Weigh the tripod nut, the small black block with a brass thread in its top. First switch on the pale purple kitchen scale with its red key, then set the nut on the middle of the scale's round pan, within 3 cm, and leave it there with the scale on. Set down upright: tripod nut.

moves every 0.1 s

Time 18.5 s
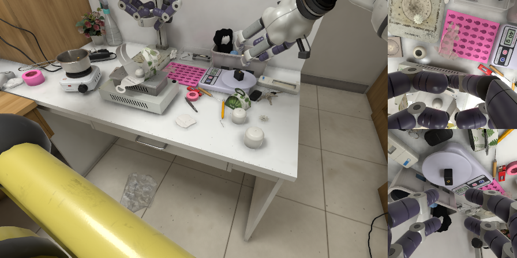C545 R553579426470576558411501454044t529465735i529535735m471535735r471465735e637537277 L466565451505599510599497483000t500500735i529482673m471482673r471518673e373499367

R503489482
R502494489
hold
hold
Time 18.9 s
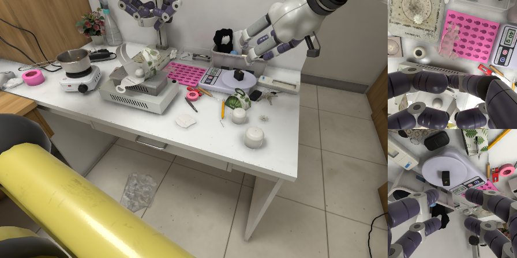C545 R554576420470576557412500453044t529465735i529535735m471535735r471465735e641536274 L466565451505599510599497483000t500500735i529482673m471482673r471518673e373499367

hold
hold
hold
hold
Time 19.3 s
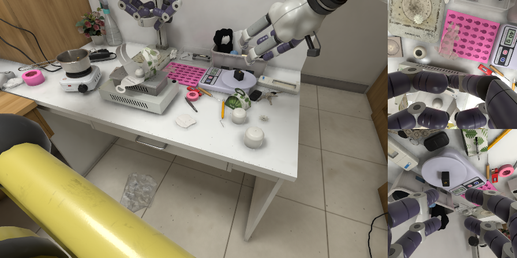C545 R554576421469576557412500453044t529465735i529535735m471535735r471465735e640536274 L466565451505599510599497483000t500500735i529482673m471482673r471518673e373499367

hold
hold
hold
hold
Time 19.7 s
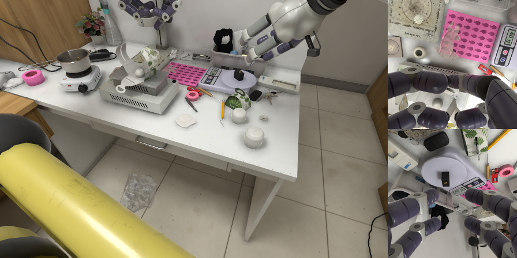C545 R554576421469577557412500453044t529465735i529535735m471535735r471465735e640536275 L466565450505599510599497483000t500500735i529482673m471482673r471518673e373499367

hold
hold
hold
hold
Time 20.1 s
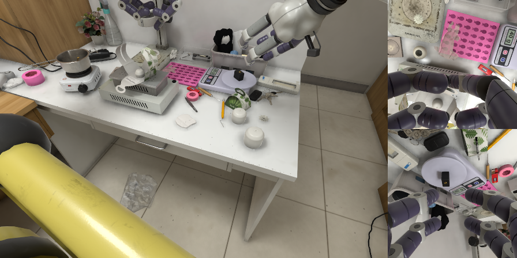C545 R554576421469577557412500453044t529465735i529535735m471535735r471465735e640536275 L466565450505599510599497483000t500500735i529482673m471482673r471518673e373499367

done
